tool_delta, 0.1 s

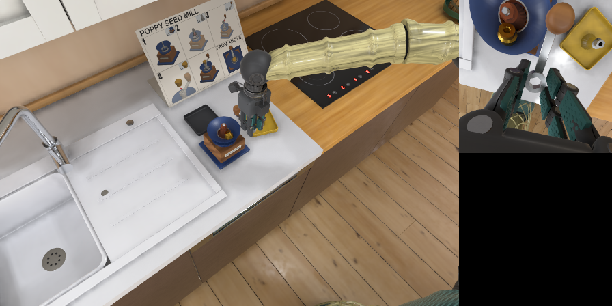R 73 745 588, 1 100 0, 79 -1 61, 26. Camera 908, 0 84 54, 100 0 0

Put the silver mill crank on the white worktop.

R466528529500499501474
